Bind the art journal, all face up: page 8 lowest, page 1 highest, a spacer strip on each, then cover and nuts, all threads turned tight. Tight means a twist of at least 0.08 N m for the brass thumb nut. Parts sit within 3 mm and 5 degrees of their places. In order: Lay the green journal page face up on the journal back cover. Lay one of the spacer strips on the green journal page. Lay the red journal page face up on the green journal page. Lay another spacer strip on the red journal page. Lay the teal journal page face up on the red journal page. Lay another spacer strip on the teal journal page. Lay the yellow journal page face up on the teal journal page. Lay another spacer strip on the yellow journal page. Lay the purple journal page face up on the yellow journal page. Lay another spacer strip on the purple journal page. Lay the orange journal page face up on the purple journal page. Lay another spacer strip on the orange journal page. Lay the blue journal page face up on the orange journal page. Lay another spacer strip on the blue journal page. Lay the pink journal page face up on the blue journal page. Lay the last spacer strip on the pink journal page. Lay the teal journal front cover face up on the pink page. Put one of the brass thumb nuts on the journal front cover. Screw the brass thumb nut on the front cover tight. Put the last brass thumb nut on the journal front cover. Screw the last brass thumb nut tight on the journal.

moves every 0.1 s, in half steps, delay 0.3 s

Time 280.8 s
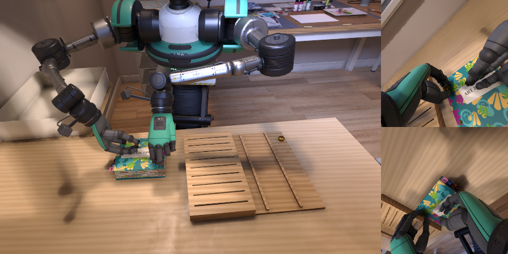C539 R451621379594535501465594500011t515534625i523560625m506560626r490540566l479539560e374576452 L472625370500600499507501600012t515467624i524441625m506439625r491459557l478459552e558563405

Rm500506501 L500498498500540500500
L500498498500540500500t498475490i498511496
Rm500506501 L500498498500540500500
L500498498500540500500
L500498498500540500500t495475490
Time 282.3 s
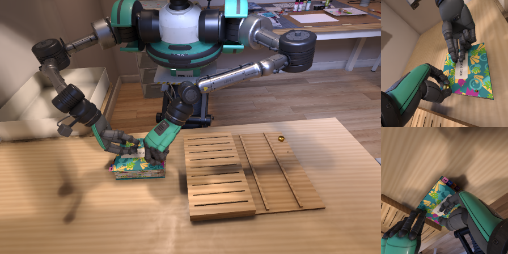C539 R451621379593536501464593500011t515534625i523560625m506560625r490540566l479539560e374576452 L473625370500600499583500556009t519465624i524441625m506440625r490457556l478458551e572563409

Rm501505501 Lt491476489
Lt495486495i499507498m500507497
Lt499499500i500501500m500501500
Lt500501500i500499500m500499500
Lt499501500i500498500m500498500
L498500500t499501499m500498499
Lt500502500i500497500m500498500
Lt500504500i500497500m500497500
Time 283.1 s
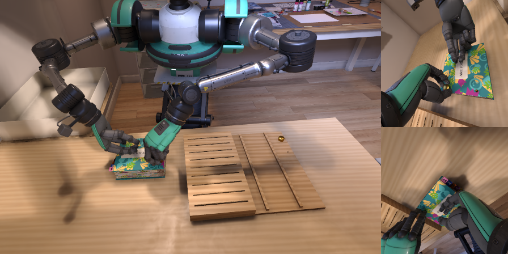C539 R451621379593536501464593500011t515534625i523560625m507560625r490540566l479539560e374577452 L472624370500600499583501555014t520467625i524440625m506438626r490457556l478458551e572563409

Rm500506500 Lt500503500
Lt498502500i500498500m500499500r500502502l500501501
Rm500507501 Lt497501500i499499500r500501504l501502505
Lt497501500i499499500r501503505l500501504
Lt497501500r500501506l500501502
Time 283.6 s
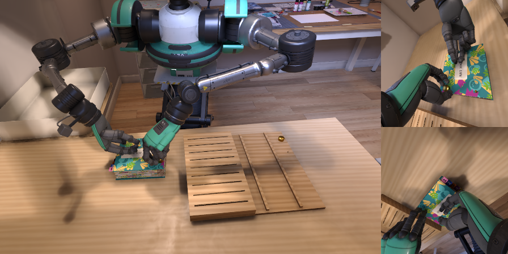C539 R451621379593536501464593500010t515534625i523560625m506559624r490540566l479539560e374577452 L472624370500600499584501555021t519471624i525436625m506434626r490457556l478458551e572563409

Rm500508502 L500500500500492500500l501502503
L500500498500476500500m501500500r500499503
L500500498500454500500r500500502l501500504
L500502500500428500500r500500502l500500501e476492491
L498502498500412500500l500499501
